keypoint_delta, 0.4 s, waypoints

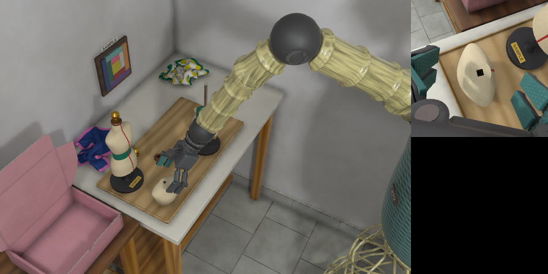R -114 1160 927, -51 84 -19, -34 1 94, 112. Base. Camera 1276, 1 72 70, 100 -1 0

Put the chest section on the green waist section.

R487566496 B500500500
